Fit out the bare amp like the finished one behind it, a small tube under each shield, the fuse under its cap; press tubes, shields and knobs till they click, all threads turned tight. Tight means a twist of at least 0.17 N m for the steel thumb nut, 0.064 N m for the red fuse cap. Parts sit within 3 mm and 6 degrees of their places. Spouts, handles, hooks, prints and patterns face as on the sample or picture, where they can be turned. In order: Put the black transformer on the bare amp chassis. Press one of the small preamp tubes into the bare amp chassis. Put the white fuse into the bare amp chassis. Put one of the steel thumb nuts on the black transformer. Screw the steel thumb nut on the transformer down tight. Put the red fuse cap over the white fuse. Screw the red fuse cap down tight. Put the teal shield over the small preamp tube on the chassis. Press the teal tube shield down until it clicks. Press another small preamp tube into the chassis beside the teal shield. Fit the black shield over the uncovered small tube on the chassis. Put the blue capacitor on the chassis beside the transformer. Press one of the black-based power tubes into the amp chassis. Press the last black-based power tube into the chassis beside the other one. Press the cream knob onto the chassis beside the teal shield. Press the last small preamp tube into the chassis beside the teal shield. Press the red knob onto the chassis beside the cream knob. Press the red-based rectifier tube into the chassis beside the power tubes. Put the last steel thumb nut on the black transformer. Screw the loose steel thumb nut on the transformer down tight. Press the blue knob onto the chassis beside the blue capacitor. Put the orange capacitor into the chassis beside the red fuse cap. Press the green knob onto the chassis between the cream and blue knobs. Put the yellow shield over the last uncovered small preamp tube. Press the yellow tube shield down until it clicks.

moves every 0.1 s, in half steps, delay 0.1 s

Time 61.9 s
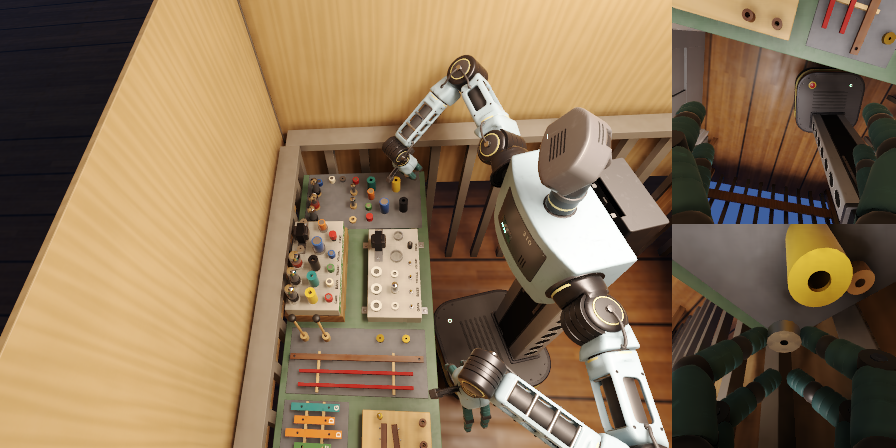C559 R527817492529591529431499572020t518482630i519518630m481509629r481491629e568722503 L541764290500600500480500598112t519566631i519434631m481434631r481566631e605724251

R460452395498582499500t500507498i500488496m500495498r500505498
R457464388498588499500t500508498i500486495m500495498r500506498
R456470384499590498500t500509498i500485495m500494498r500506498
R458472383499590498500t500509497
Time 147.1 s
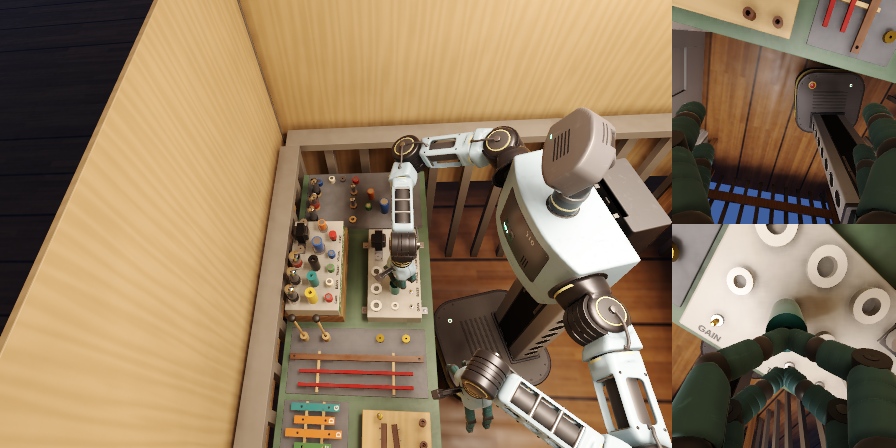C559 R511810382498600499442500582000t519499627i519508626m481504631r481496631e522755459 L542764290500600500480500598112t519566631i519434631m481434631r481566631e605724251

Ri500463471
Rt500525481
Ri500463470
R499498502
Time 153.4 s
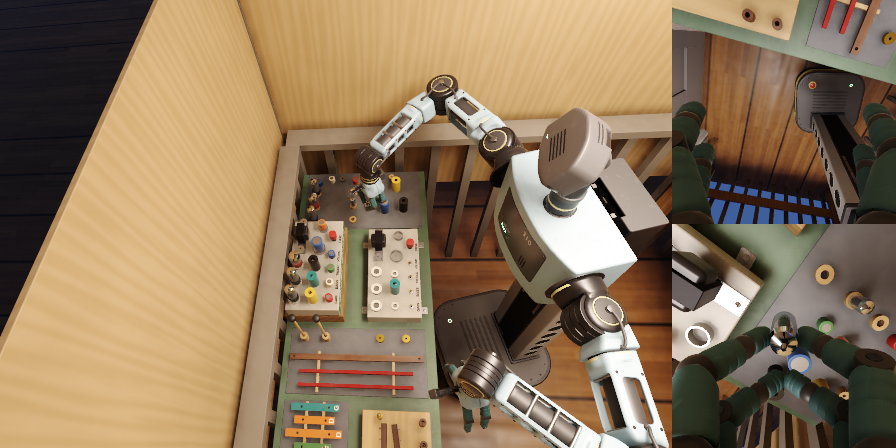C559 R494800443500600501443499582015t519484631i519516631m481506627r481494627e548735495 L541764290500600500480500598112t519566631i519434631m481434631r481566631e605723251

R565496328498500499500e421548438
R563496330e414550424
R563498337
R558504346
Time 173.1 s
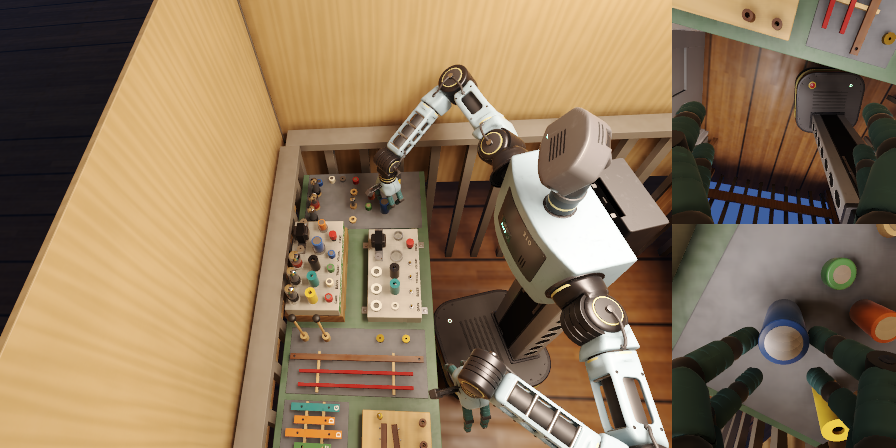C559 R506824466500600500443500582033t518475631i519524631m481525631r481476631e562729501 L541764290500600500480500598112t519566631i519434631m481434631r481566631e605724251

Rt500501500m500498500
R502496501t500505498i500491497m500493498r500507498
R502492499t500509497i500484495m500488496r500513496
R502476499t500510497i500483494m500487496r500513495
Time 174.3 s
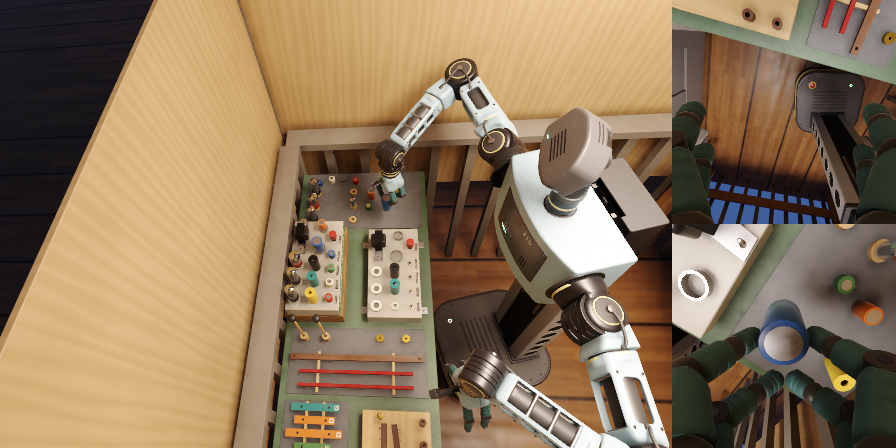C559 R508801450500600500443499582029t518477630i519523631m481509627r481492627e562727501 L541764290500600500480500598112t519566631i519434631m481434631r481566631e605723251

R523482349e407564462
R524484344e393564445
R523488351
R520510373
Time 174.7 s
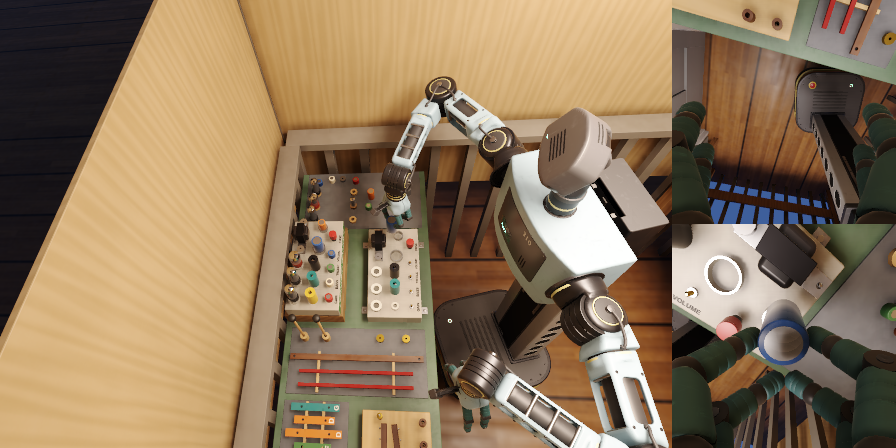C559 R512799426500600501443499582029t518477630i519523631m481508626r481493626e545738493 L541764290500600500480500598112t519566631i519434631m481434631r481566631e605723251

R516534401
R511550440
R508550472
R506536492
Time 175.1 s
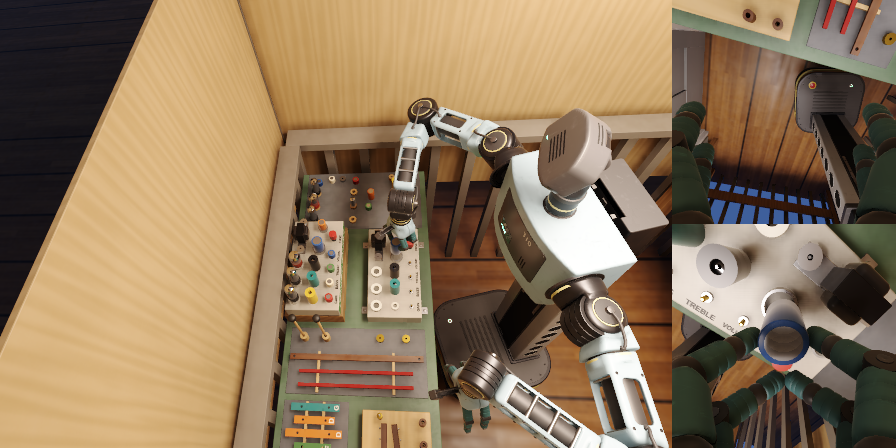C559 R513805413500600501443499582029t518477630i519523631m481508626r481493626e537745485 L541765290500600500480500598112t519566631i519434631m481434631r481566631e605724251

hold
hold
hold
hold
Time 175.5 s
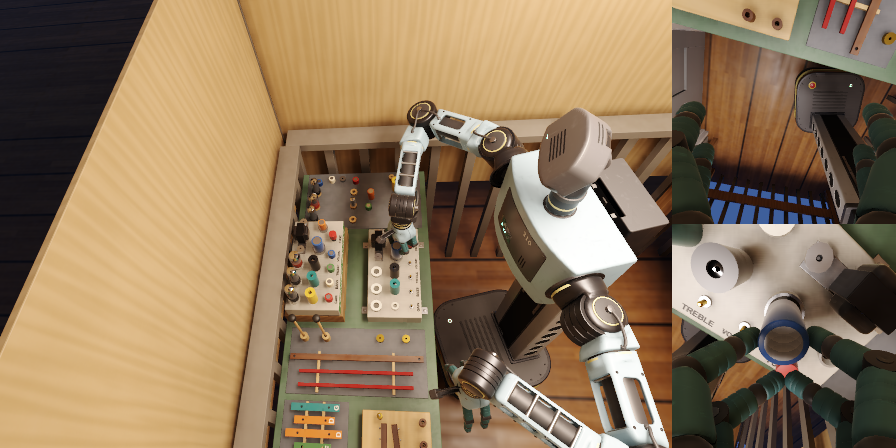C559 R514808412500600500443500582029t518477630i519523631m481508626r481493626e537746485 L541764290500600500480500598112t519566631i519434631m481434631r481566631e605724251

hold
hold
hold
R501498504
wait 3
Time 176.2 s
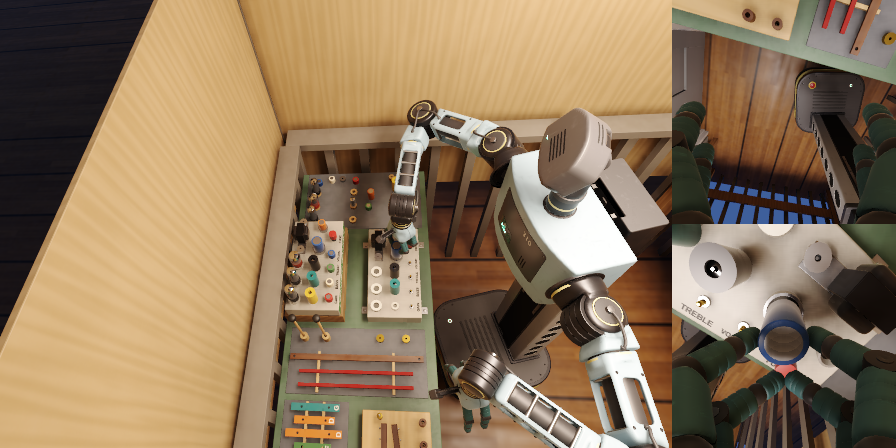C559 R514808413500600500443500582029t518477630i519523631m481508626r481493626e537746485 L541764290500600500480500598112t519566631i519434631m481434631r481566631e605724251

R502500499
R502502499
R502506499
R502508499
R502512501
R501514502
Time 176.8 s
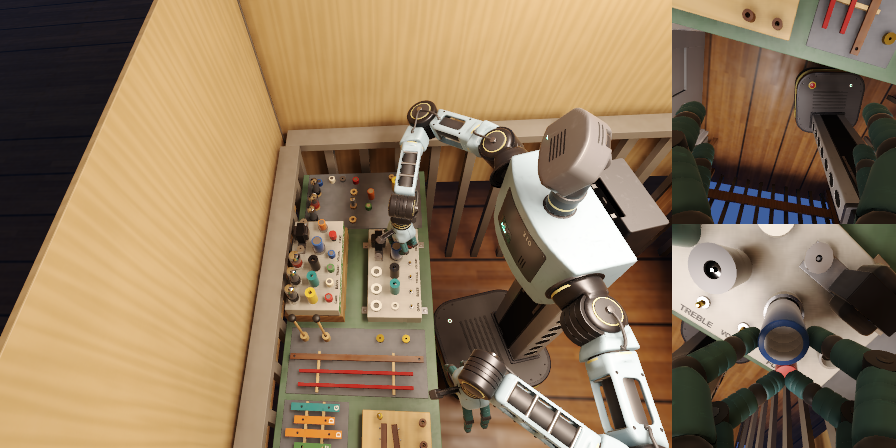C559 R514809413500600500443500582029t518477630i519523631m481508626r481493626e537746485 L541764290500600500480500598112t519566631i519434631m481434631r481566631e605724251

R501514502
R501510502
R502508501
hold
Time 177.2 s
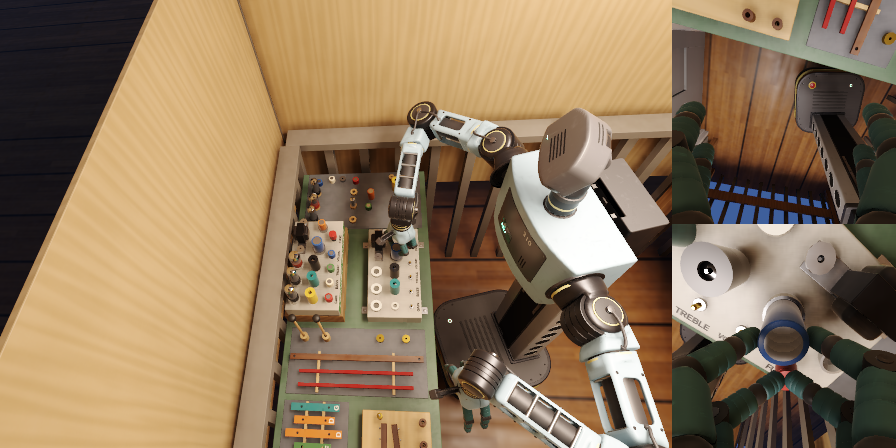C559 R513811413500600500443500582029t518477630i519522631m481508626r481493626e537747485 L541764290500600500480500598112t519566631i519434631m481434631r481566631e605724251

R501498502
R501498502
hold
hold
hold
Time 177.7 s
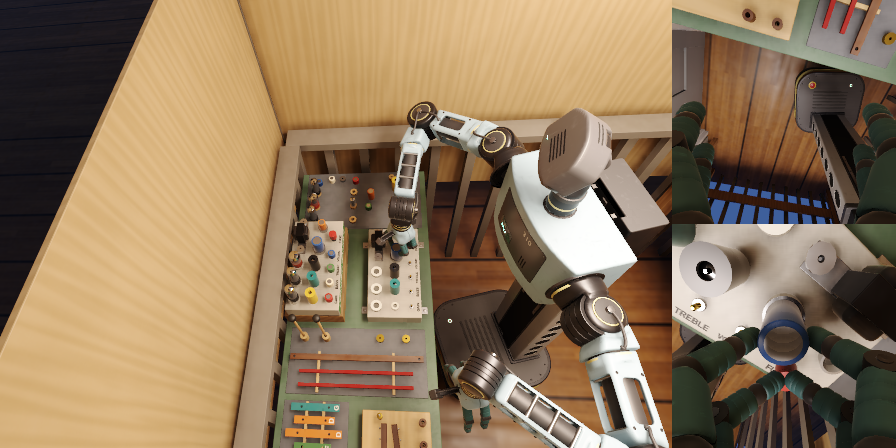C559 R513811413500600500443500582029t518477630i519522631m481508626r481493626e537747485 L541764290500600500480500598112t519566631i519434631m481434631r481566631e605724251

hold
R502500501
R502502501t500520493i500469486m500488494r500512494
R502508501t500531486i500455472m500474482r500526482
R502516501t500535481i500451464m500470476r500530476
R502522501t500536480i500450462m500469475r500530475
R502528501t500535481i500449462m500470476
R502532501
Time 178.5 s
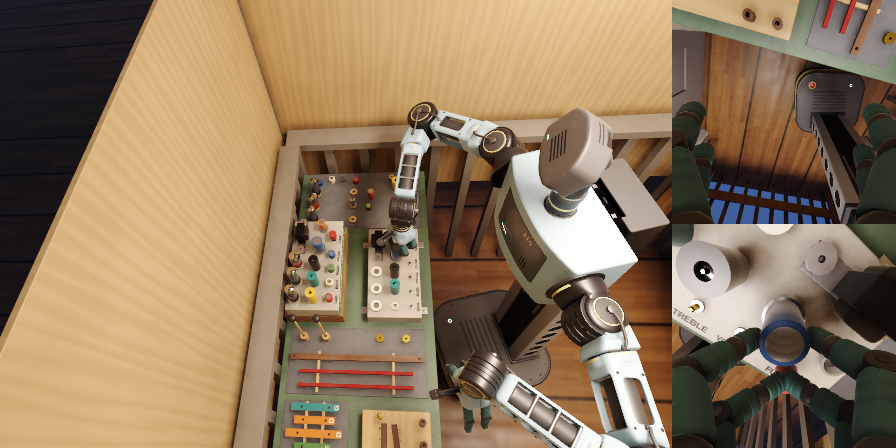C559 R513812412499600500443499582027t518479630i519522631m481505625r481496625e537748484 L541764290500600500480500598112t519566631i519434631m481434631r481566631e605723251

R502532501
R502526501
hold
hold
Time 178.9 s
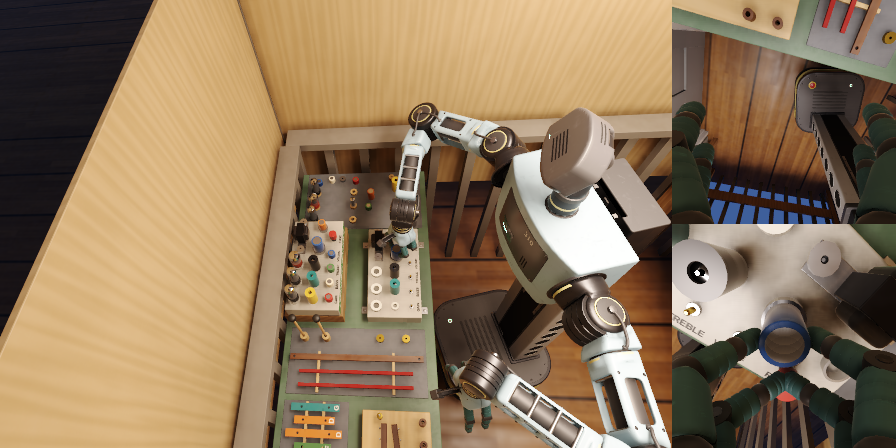C559 R514814412498600500443499582027t518479629i519522631m481505625r481496625e538748484 L542764290500600500480500598112t519566631i519434631m481434631r481566631e605723251

hold
R501510504
R501500504t500527488i500458476m500476483r500524483
R501498504t500510497i500484495m500491495r500509495
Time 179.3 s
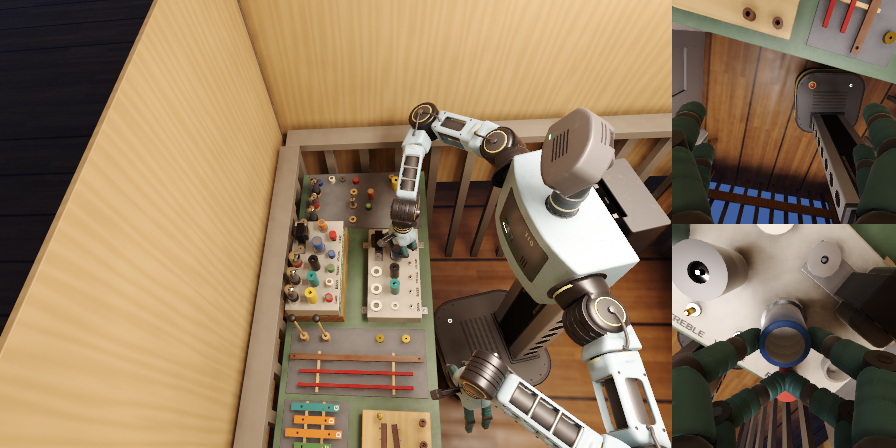C559 R514814412498600500443499582027t518479629i519522631m481505625r481496625e538748485 L541765290500600500480500598112t519566631i519434631m481434631r481566631e605724251

R501496502t500499500i500501500m500501500r500499500
Rt500497500i500503500m500503500r500497500
R502496501t500496500i500505500m500504500r500495500
R502496501t500492501i500508500m500515504r500484504
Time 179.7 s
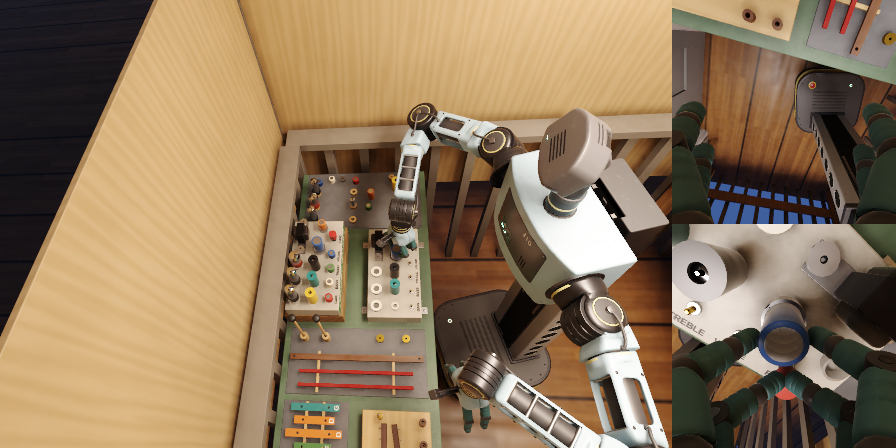C559 R513814413500600500443500582034t518475630i519525631m481509626r481493625e537748484 L541764290500600500480500598112t519566631i519434631m481434631r481566631e605724251

R502492501t500492501i500505500m500517505r500482505
R501476504t500497501i500502500m500516504r500483504
R497456509t501502500i500498500m500509502r500490502
R479448536500504500500i500498500m500505501r500495501
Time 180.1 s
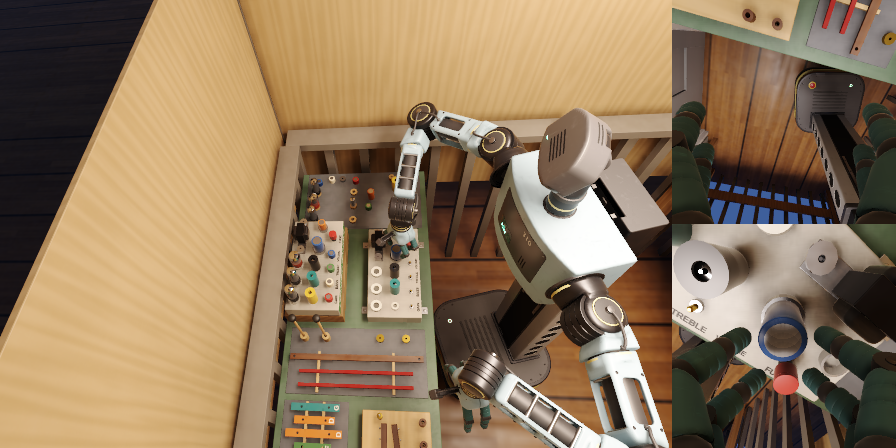C559 R513810413500600500443500582044t518470631i519530631m481525630r481475630e537747485 L541764290500600500480500598112t519566631i519434631m481434631r481566631e605724251

R460452567500508500500
R439472600500512500500
R424490621498514501500
R418502629498514501500
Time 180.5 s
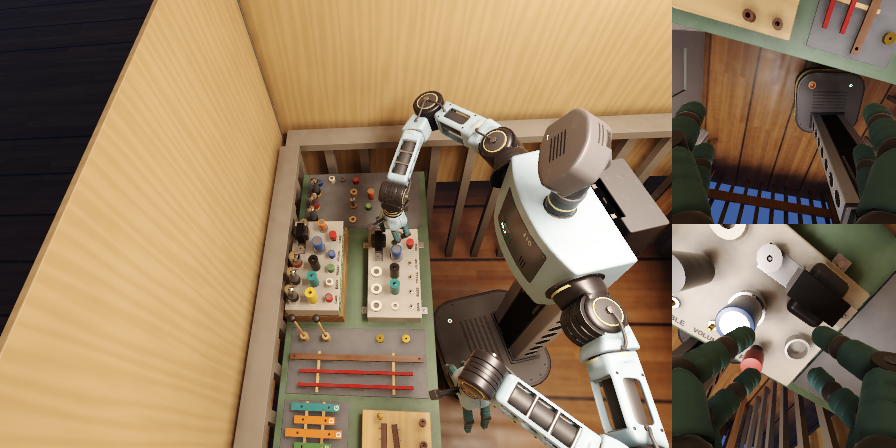C559 R504805426500600500448500585041t519471631i519528631m481527631r481473631e544740492 L541764290500600500480500598112t519566631i519434631m481434631r481566631e605724251

R421508624500514500500r500499500
R435508603
R454506575502508501500
R474502544
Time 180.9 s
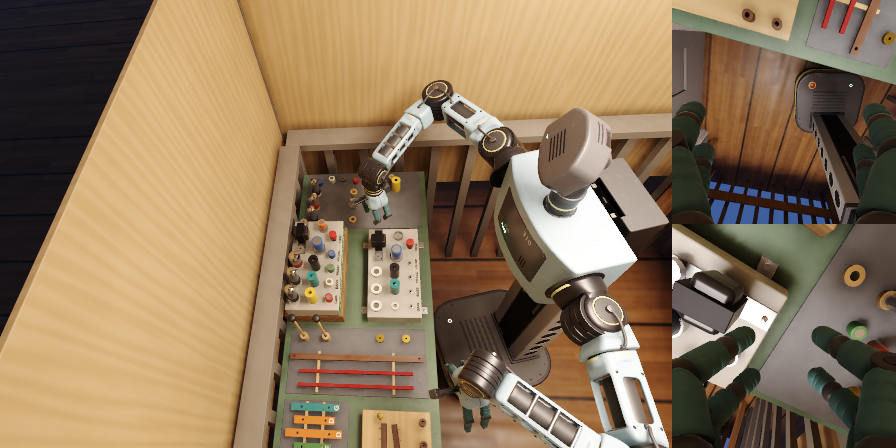C559 R494806443501600499453501588040t519471631i519528631m481527631r481472631e548737495 L541764290500600500480500598112t519566631i519434631m481434631r481566631e605724251

hold
R498500507
hold
R502500501500500500500
hold
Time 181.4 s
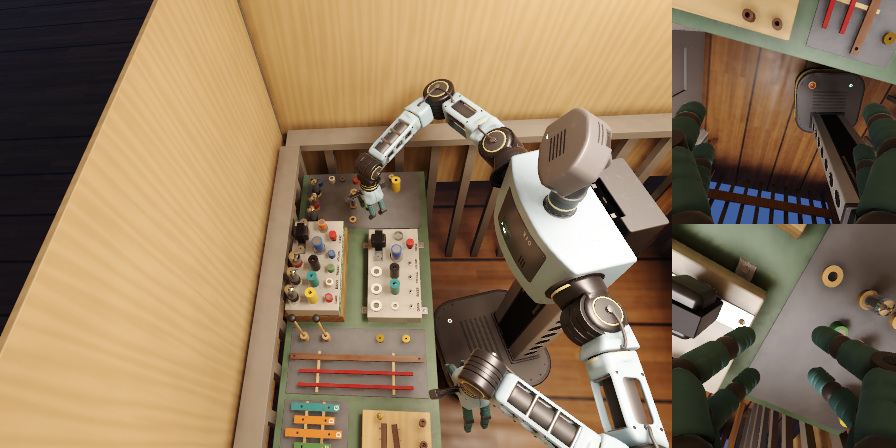C559 R491806447500600500454500589040t519472631i519528631m481527631r481472631e549736495 L541764290500600500480500598112t519566631i519434631m481434631r481566631e605724251

hold
B504498500
B514492500
B527484500
B537479500
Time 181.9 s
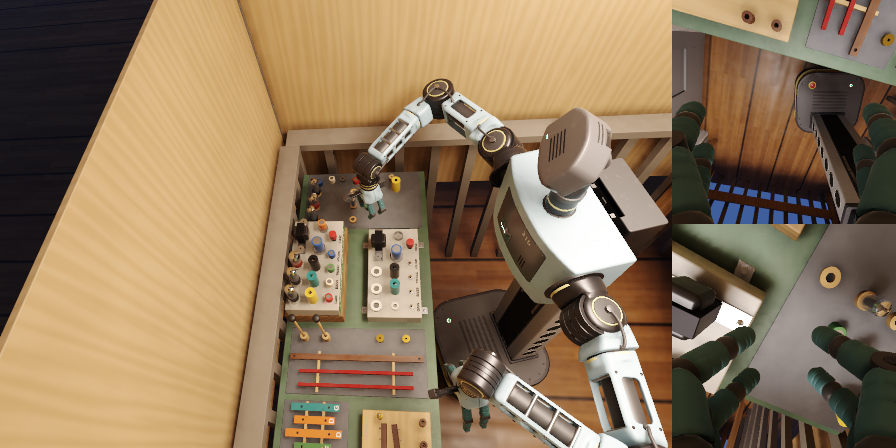C559 R490805447500600500454500589040t519472631i519528631m481527631r481472631e546736496 L540764290500600500480500598112t519566631i519434631m481434631r481566631e602724252

B541477501
B539478501
B529483500
B515492500
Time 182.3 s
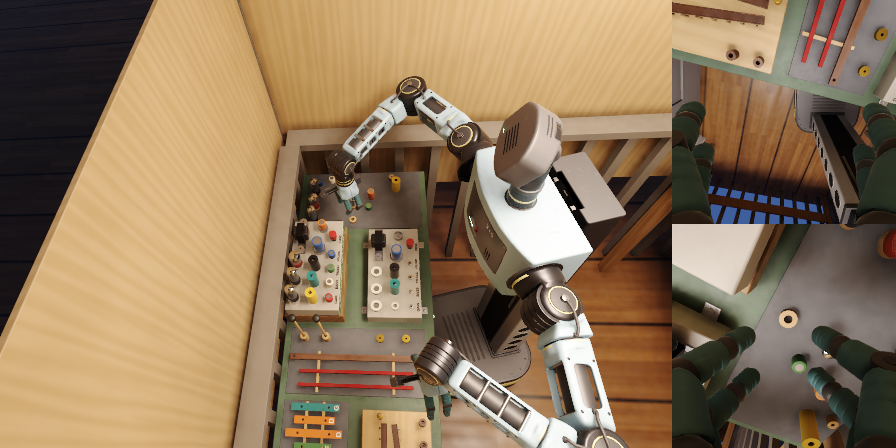C559 R467807454501600500454501589040t519472631i519528631m481527631r481472631e525736503 L517765298501600500480500598112t519566631i519434631m481434631r481566631e581724259

hold
hold
hold
hold
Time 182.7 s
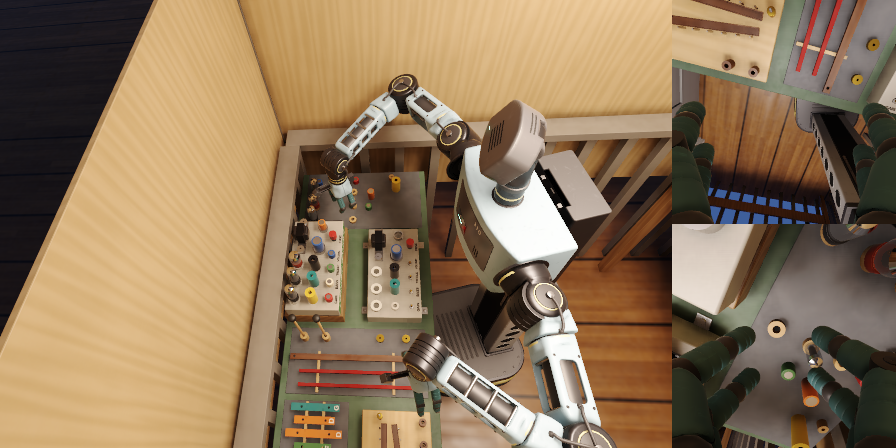C559 R468805454500600500454500589040t519472631i519528631m481527631r481472631e524736503 L518764298499600500479500598112t519566631i519434631m481434631r481566631e581724259

hold
hold
hold
hold
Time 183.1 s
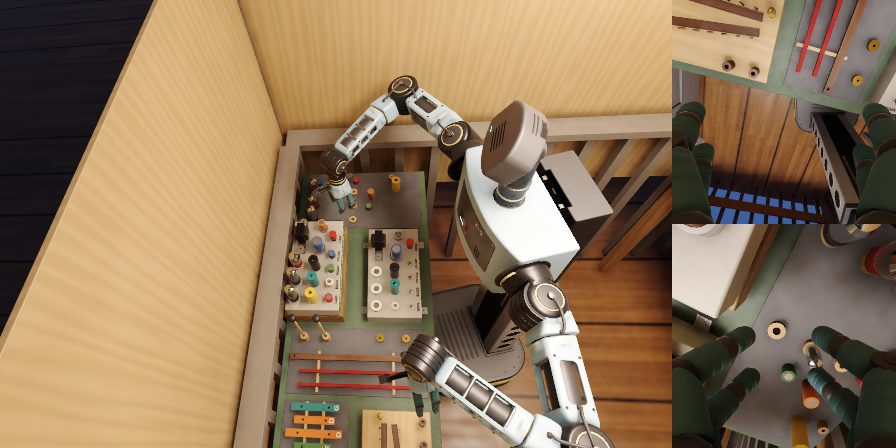C559 R466806455500600500454500589040t519472631i519528631m481527631r481472631e524736503 L516765298500600500480500598112t519566631i519434631m481434631r481566631e581724259

hold
hold
hold
hold
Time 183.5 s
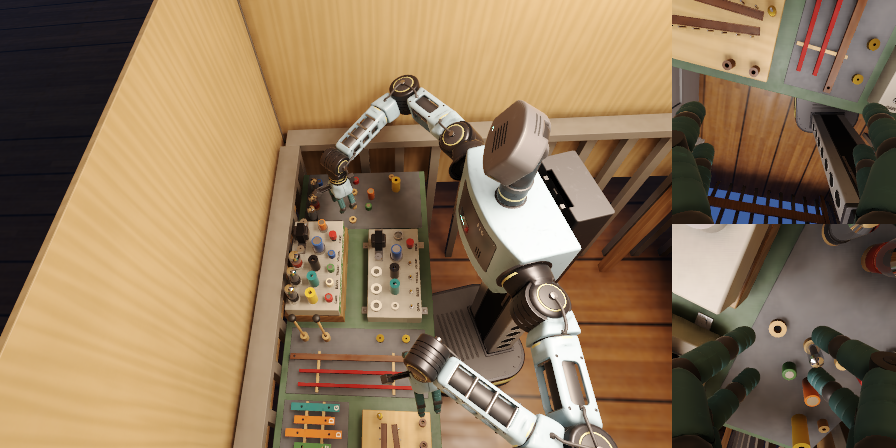C559 R466806454500600500454500589040t519472631i519528631m481527631r481472631e524736503 L517764298500600500479500598112t519566631i519434631m481434631r481566631e580724259

R492498515500502500500
R481498533500504500500
R459498565500506500500
R441498589501510502500
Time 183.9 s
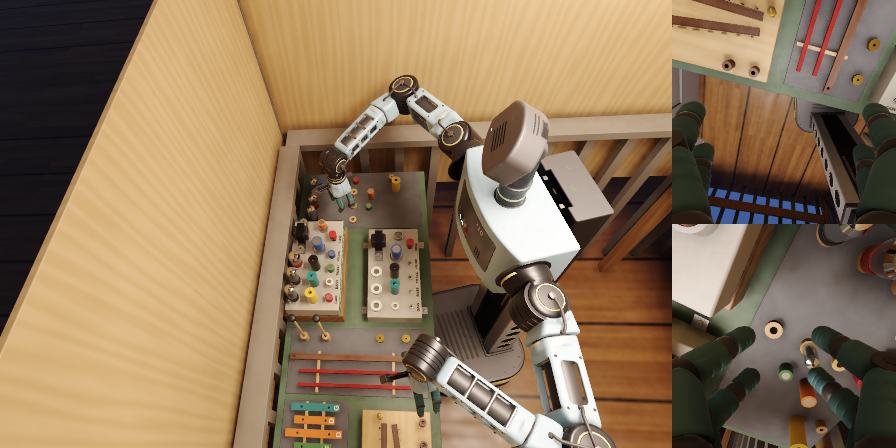C559 R464806458500600500455500589040t519472631i519528631m481527631r481472631e524736503 L517764298500600500480500598112t519566631i519434631m481434631r481566631e581724259

R425498611501512502500
R419496620501514502500
R419496620501514502500
R427498612501512502500
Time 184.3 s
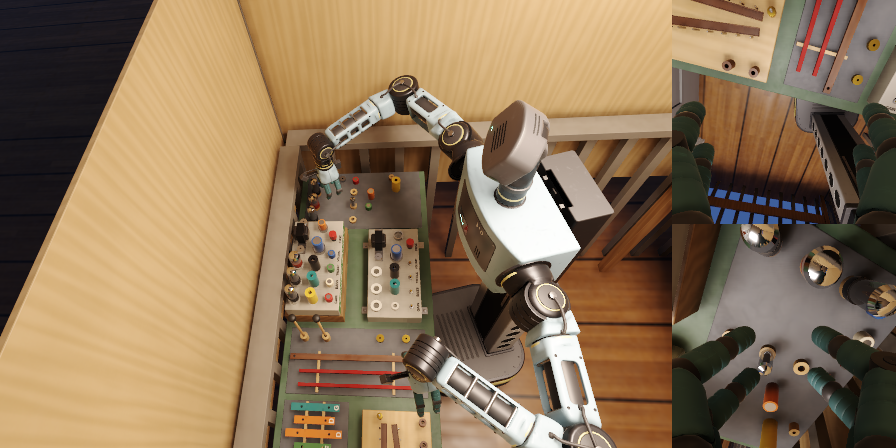C559 R452806475500600499461501592040t519472631i519528631m481527631r481472631e522737502 L516764298500600500480500598112t519566631i519434631m481434631r481566631e581724259

R446508583502508501500
R466518554502506501500
R485518527
hold
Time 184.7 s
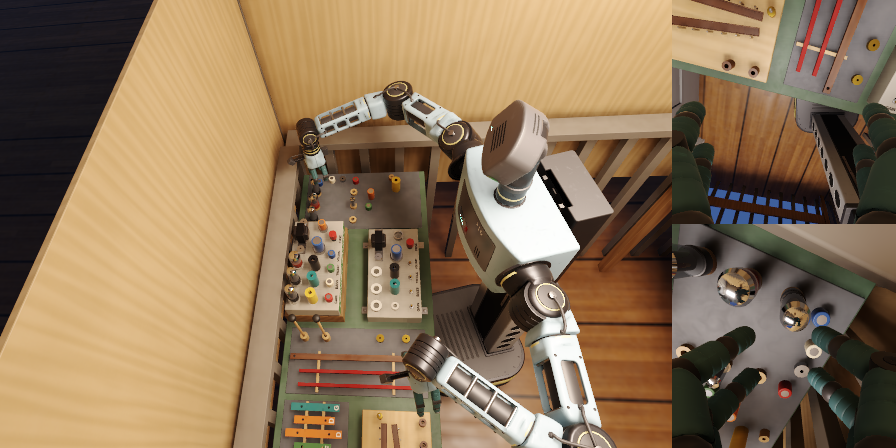C559 R443807488500600499466501594040t519472631i519528631m481527631r481472631e518739499 L516764298500600500480500598112t519566631i519434631m481434631r481566631e581724259

hold
hold
hold
hold
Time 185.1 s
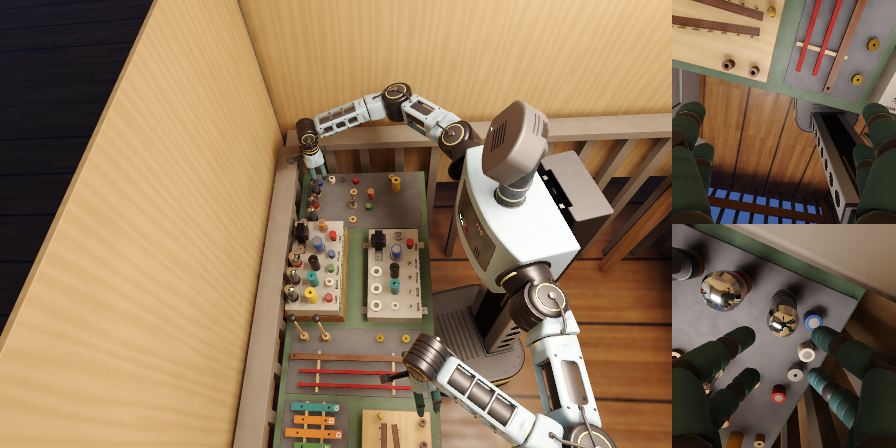C559 R443808489500600500466500594040t519472631i519528631m481527631r481472631e518739499 L516764298500600500479500598112t519566631i519434631m481434631r481566631e581724259

hold
R501498498
hold
R501498498
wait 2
R504510499
R504522499
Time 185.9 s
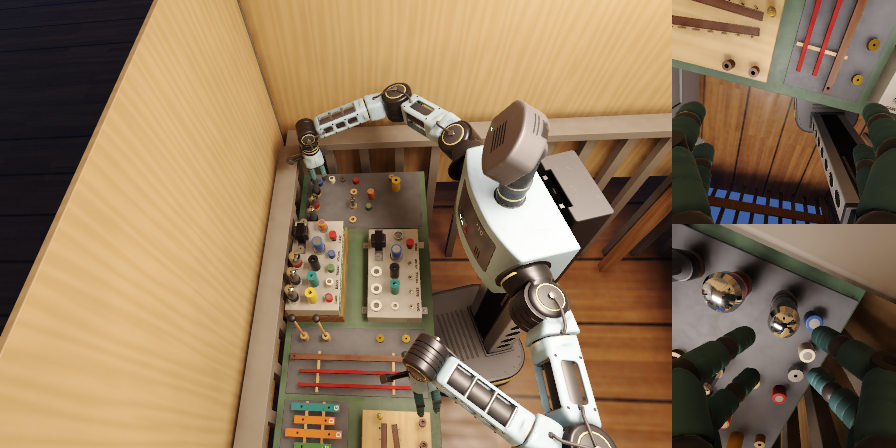C559 R443808489500600500466500594040t519472631i519528631m481527631r481472631e518739499 L516764298500600500480500598112t519566631i519434631m481434631r481566631e581724259

R504534499
R504538499
R502540499
R502538499t500505500i500495500m500496500r500504500
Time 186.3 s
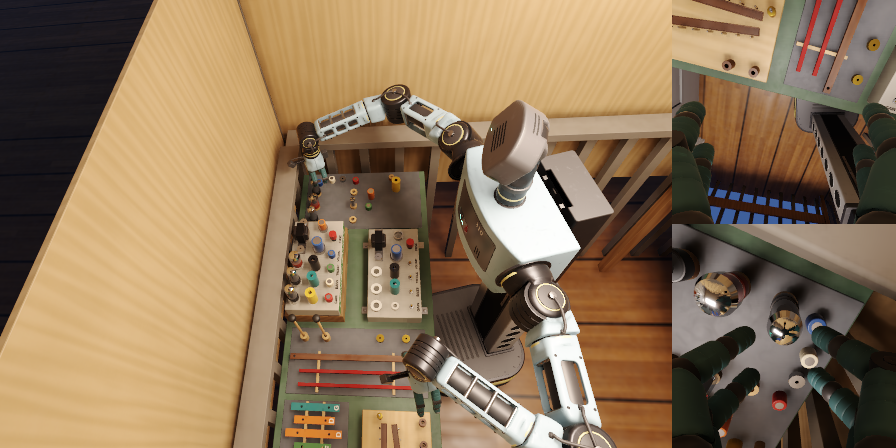C559 R443813489500600500466500594040t519472631i519528631m481527631r481472631e517741498 L516764298500600500480500598112t519566631i519434631m481434631r481566631e581724259

R502526499t500509500
R502514501500500500500t500504500i500495500m500496500
R504506499t500504500i500495500m500496500r500504500
R504504499t500503500i500495500m500496500r500504500
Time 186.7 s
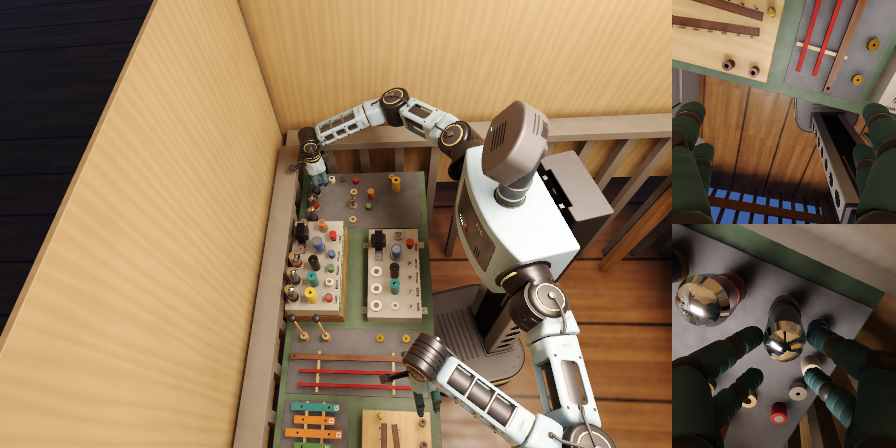C559 R443818489500600500466500594029t519478631i519523631m481524631r481476631e516743497 L516764298500600500480500598112t519566631i519434631m481434631r481566631e581724259

R502500499m500496500
Rt499500500i500499500m500499500r500500501
R502498499t500504499i500492498m500494499r500505499
R502494499t500508497i500486495m500489496r500511496
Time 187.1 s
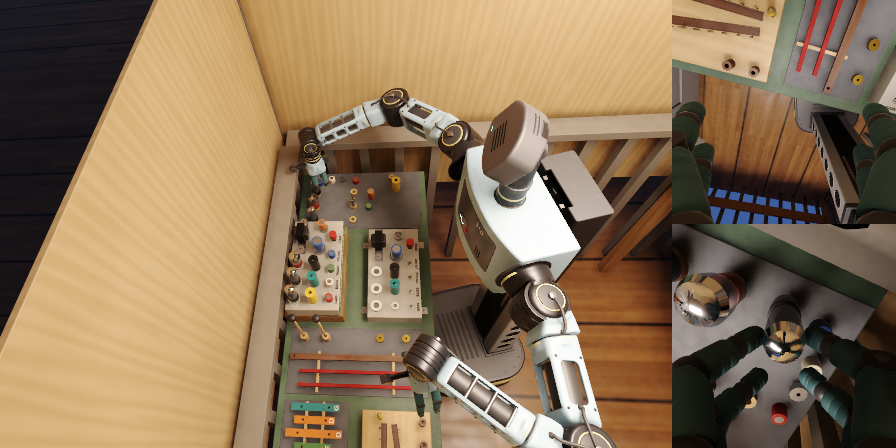C559 R443818489500600500466500594027t519479631i519522631m481520631r481479631e516743497 L517764298500600500479500598112t519566631i519434631m481434631r481566631e581724259

R502480499t500511497i500483494m500486495r500515495
R504460501t500510497r500511496
R515430500t500511497i500483495m500493498r500507498
R525404499i500483494
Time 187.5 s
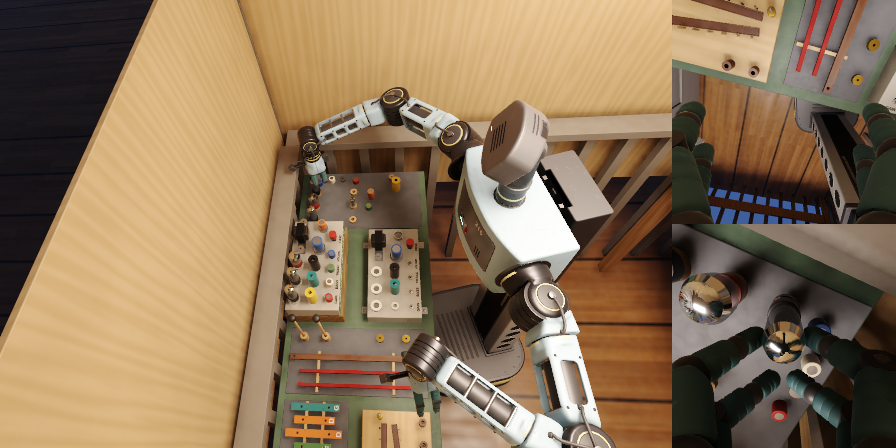C559 R443816489500600500466500594024t519480630i519520631m481508627r481491627e517742498 L516764298500600500480500598112t519566631i519434631m481434631r481566631e581724259

R536382493m500499500r500501500
R544374480
R550394451
R556426416
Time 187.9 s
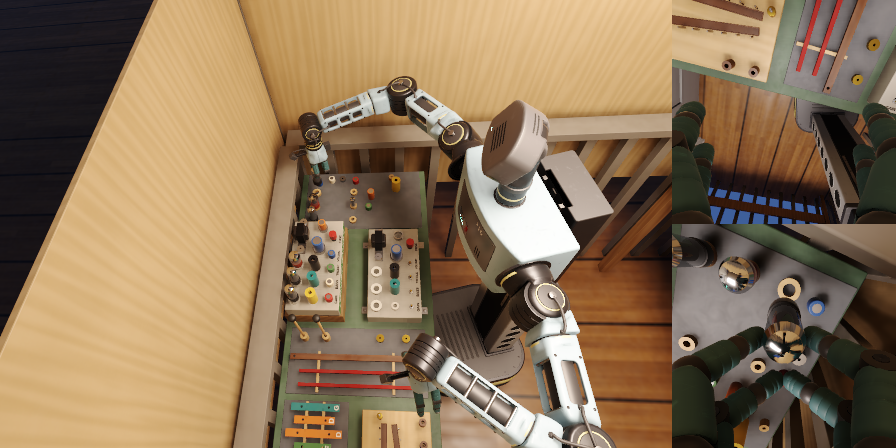C559 R448797487499600500466500594024t519480631i519521631m481507627r481492627e524734504 L516764298500600500479500598112t519566631i519434631m481434631r481566631e581724259

R560458381
R563480358
R565492342
R566498338e465516479
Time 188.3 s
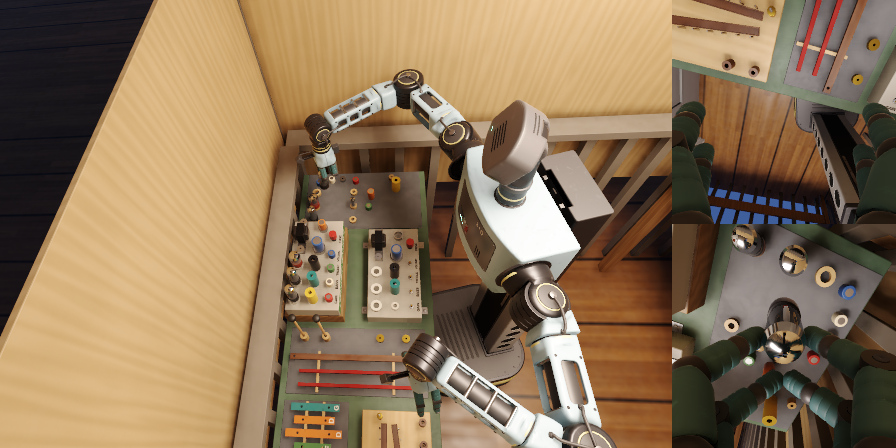C559 R457790468499600501466499594024t519480631i519521631m481507627r481492627e525733504 L516764298500600500479500598112t519566631i519434631m481434631r481566631e580724259

R566498338e454520472
R566498338
R567498335
R567500335
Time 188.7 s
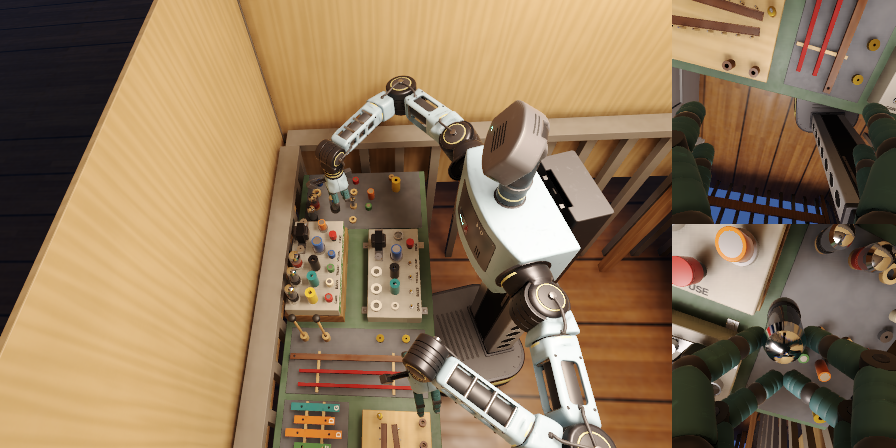C559 R466789445499600501466499594024t519480631i519521631m481507627r481492627e519736501 L516764298500600500480500598112t519566631i519434631m481434631r481566631e580724259

R567500335
R566498338
R566498338
R566498340
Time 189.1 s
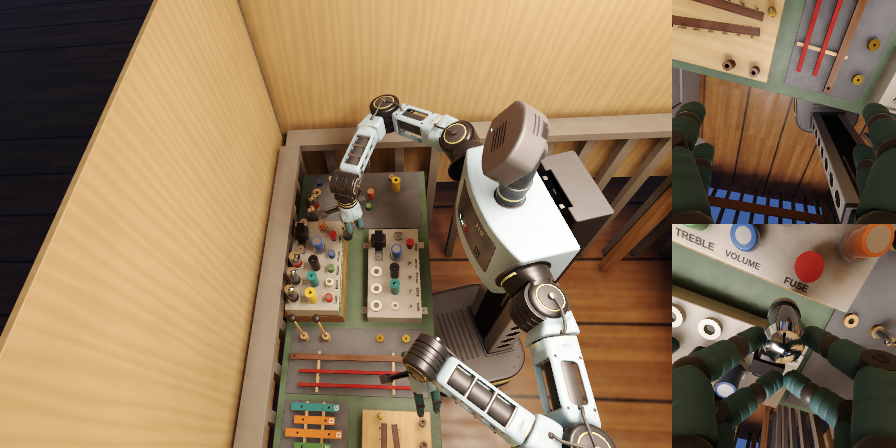C559 R478790415500600501466499594024t519480631i519521631m481507627r481492627e502744483 L516764298500600500480500598112t519566631i519434631m481434631r481566631e580724259

R566498340
R566498340e440510357
R564502345e451494358
R560510359e467494364
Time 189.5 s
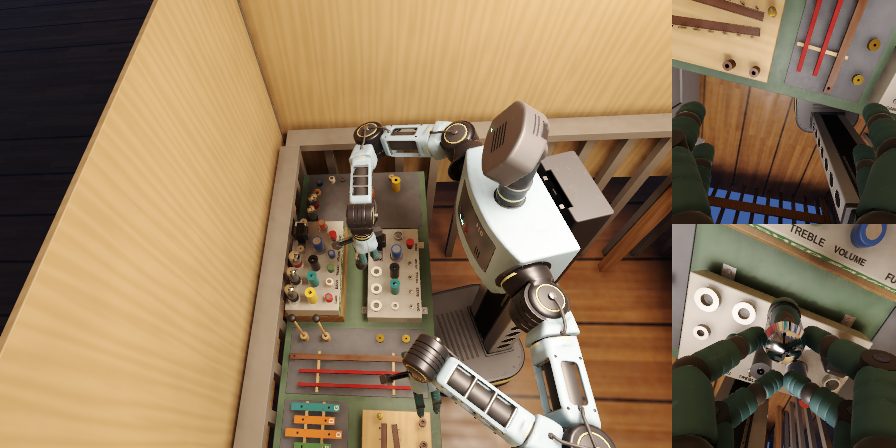C559 R488790388500600501466499594024t519480631i519521631m481507627r481492627e492747460 L516765298500600500480500598112t519566631i519434631m481434631r481566631e581724259

R547536387e486508391
R534560421
R520570456
R511564480
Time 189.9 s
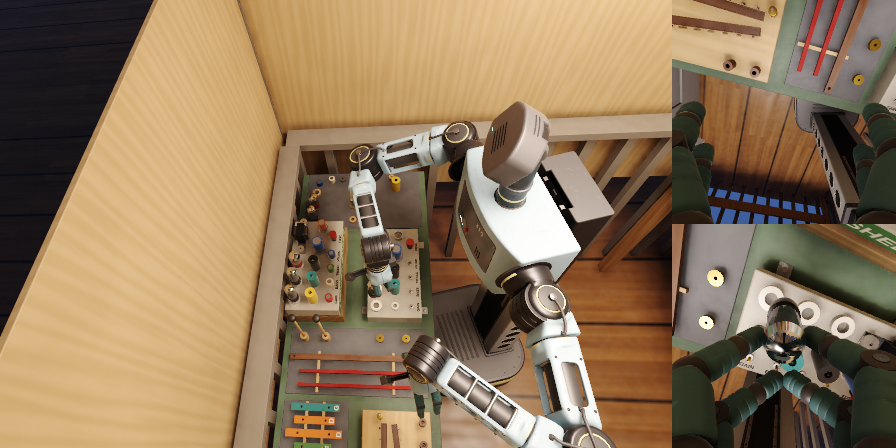C559 R495796370500600501466499594024t519480631i519521631m481507627r481492627e490749445 L517765297500600500479500598112t519566631i519434631m481434631r481566631e581723259

R503542497
R502522501
hold
hold
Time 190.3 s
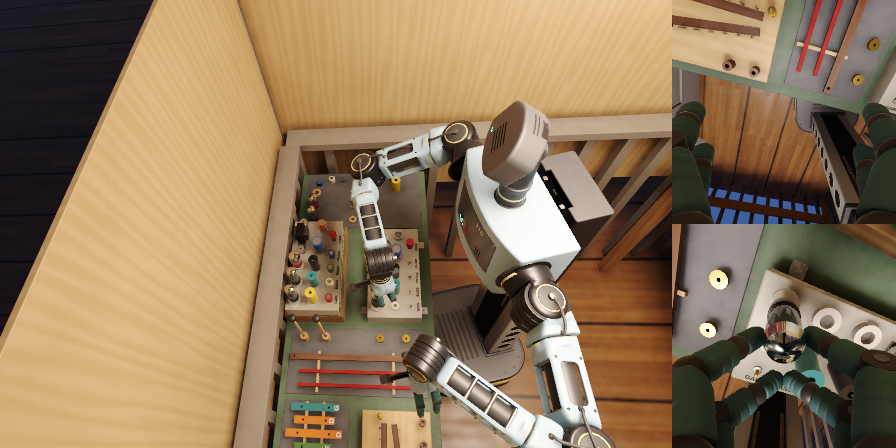C559 R496803368500600501466499594024t519480631i519521631m481507627r481492627e491751444 L516765298500600500480500598112t519566631i519434631m481434631r481566631e581723259

hold
hold
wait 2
R500498506
hold
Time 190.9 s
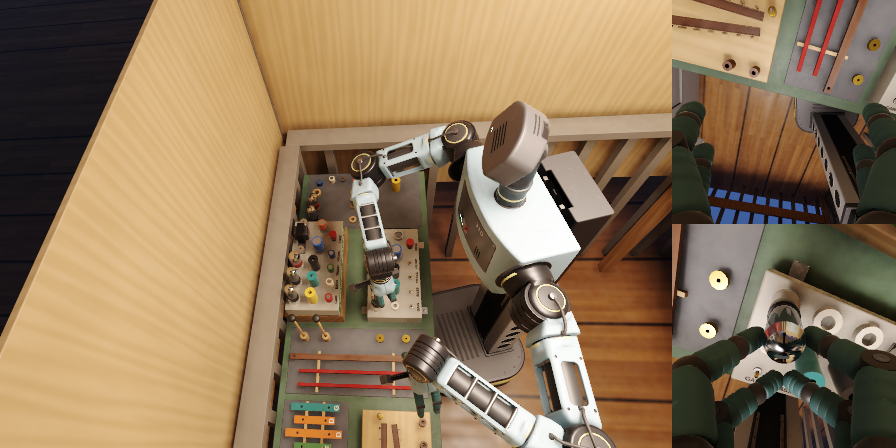C559 R496803368500600500466500594024t519480631i519521631m481507627r481492627e491752445 L516765298500600500480500598112t519566631i519434631m481434631r481566631e581723259

hold
hold
hold
R501502502
R501504502
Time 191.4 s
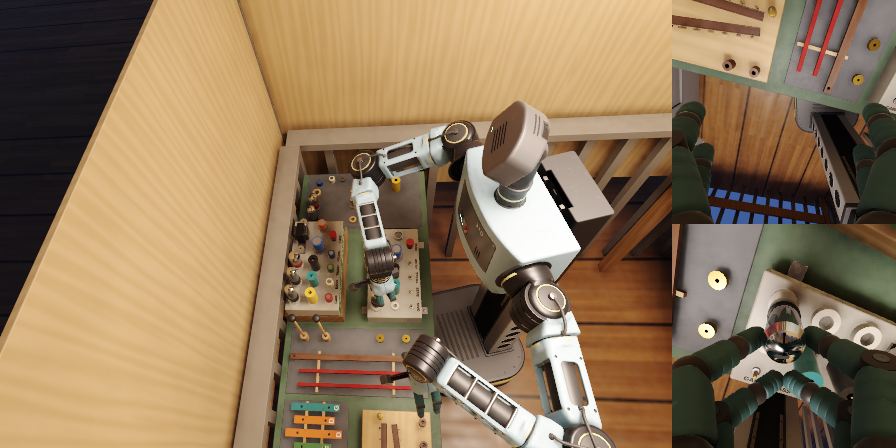C559 R496803369500600500466500594024t519480631i519521631m481507627r481492627e491751445 L516765298500600500480500598112t519566631i519434631m481434631r481566631e581723259

R498508501
R501510502
R501512502
R502514501
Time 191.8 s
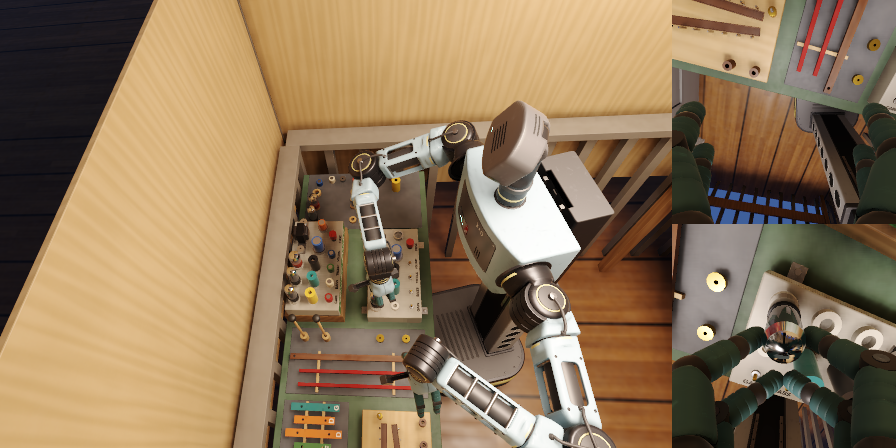C559 R496804369500600500466500594024t519480631i519521631m481507627r481492627e491752445 L516765298500600500479500598112t519566631i519434631m481434631r481566631e581723259

R501514502
R502514501
R501512504
hold
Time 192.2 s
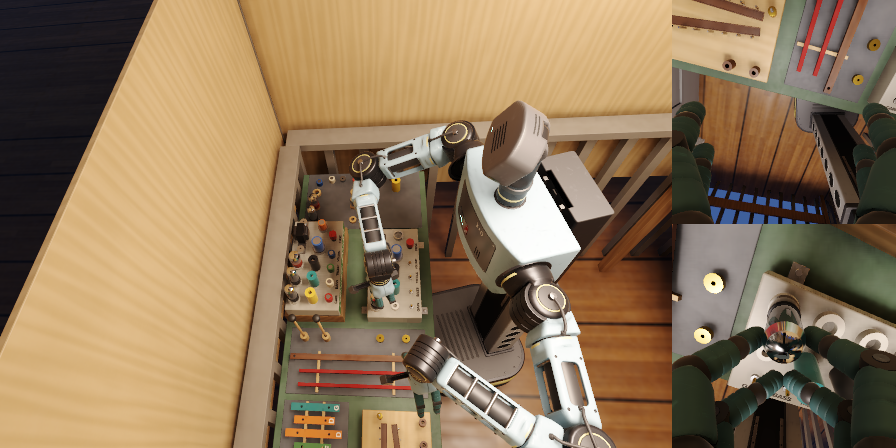C559 R496807369500600500466500594024t519480631i519521631m481507627r481492627e492753445 L516765298500600500480500598112t519566631i519434631m481434631r481566631e581723259

Ri499482494m500498499r500502499
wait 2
R502500501t500519492i499470485m500487492r500514492
R502502501t500530484i499456471m500473480r500528480
R502508501t500534480i499452463m500469474r500532474
R501516502t500535480i499451462m500469474r500532474
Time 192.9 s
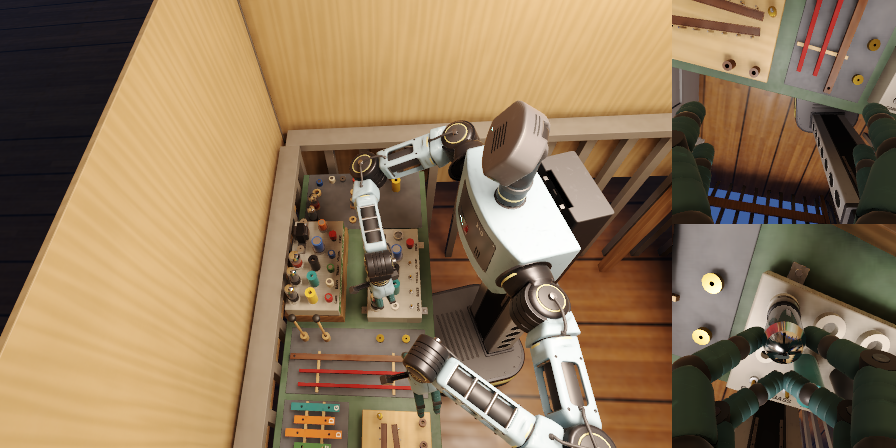C559 R496808369500600500466500594023t519481630i519520631m481505625r481495625e492753445 L516765298500600500479500598112t519566631i519434631m481434631r481566631e581723259

R501522502i499451462m500469474
R501528504499500498500i499451462
R501528504
R501526504
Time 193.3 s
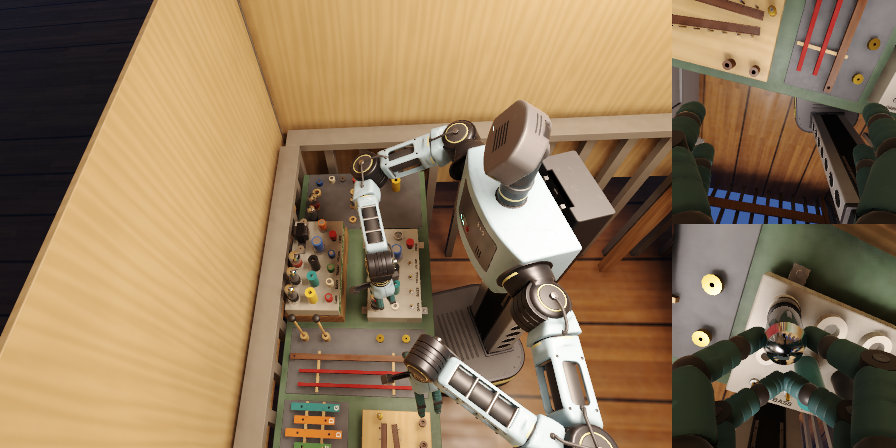C559 R496808368498600500466500594022t519481630i519520630m481504625r481495625e492753445 L517764298500600500480500598112t519566631i519434631m481434631r481566631e580723259

hold
hold
R501510504
R501498504t500527487i500459476m500475482r500525482
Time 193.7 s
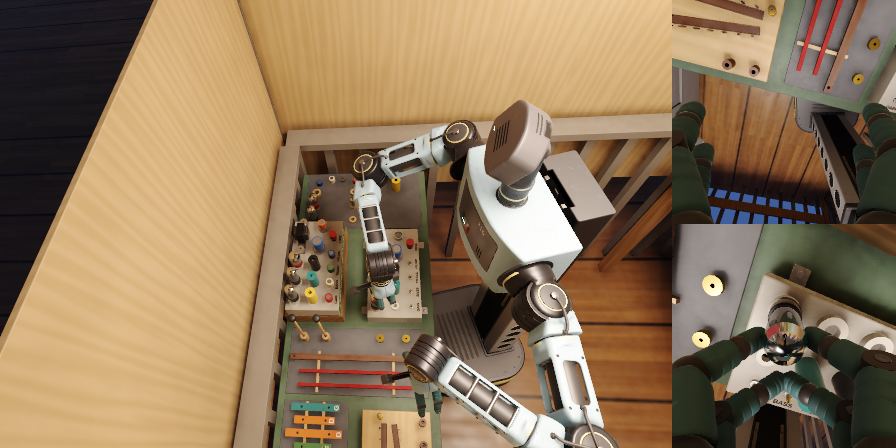C559 R496808368498600499466500594022t519482629i519520630m481504625r481495625e492754445 L517765298500600500480500598112t519566631i519434631m481434631r481566631e580723259

R499496504t500510497i500484495m500491495r500509495
R501496504t500499500i500501500m500501500r500499500
R501496504t500497500i500503500m500503500r500497500
R501494504t500496499i500505499m500505500r500496500
